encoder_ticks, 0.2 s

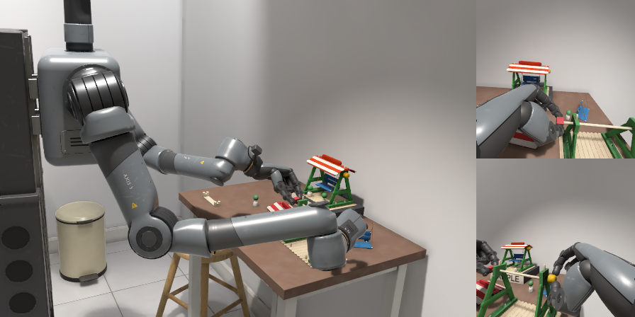R joints 13 16 24 84 85 -65 -33, 628 -293 103, 30 76 -57, 84 6 53, 3, tips 17 31 107, 25 56 109, 6 45 64, -14 43 56. L joints 27 12 -54 92 -17 -58 110, 601 -108 112, 34 -60 -73, -91 -40 -9, 1, tips 17 -33 123, 24 -57 125, 6 -45 63, -14 -43 56. Torso joints 656. Base. Camera 19 -1148 579, 35 89 -29, 94 -35 5
2201,2230,2324,3008,3010,1305,1675,3,17,31,107,25,56,109,6,45,64,-14,43,56,2360,2180,1437,3098,1857,1384,3294,1,17,-33,123,24,-57,125,6,-45,63,-14,-43,56,656,0,0,2048

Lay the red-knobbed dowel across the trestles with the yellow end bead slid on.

2202,2229,2324,3009,3009,1305,1679,0,19,39,103,24,49,104,6,45,64,-13,43,56,2376,2189,1421,3096,1864,1379,3314,0,20,-46,119,23,-46,120,6,-45,63,-13,-43,56,656,0,0,2048
